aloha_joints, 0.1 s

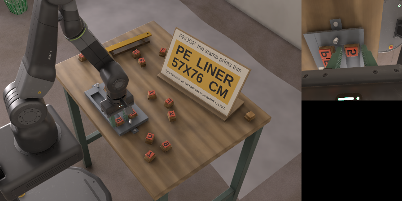R joints 9 32 124 0 25 81, 335 -112 30, 0 0 -100, -100 0 0, 44. Torso joints 429. Base. Camera -72 -870 1114, 39 53 -75, 81 -59 0
[0.165, 0.551, 2.157, -0.003, 0.431, 1.408, 0.40, 0.429, 0.000, 0.000, 0.000]

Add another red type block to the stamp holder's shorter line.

[0.164, 0.532, 2.157, -0.004, 0.451, 1.410, 0.40, 0.429, 0.000, 0.000, 0.000]
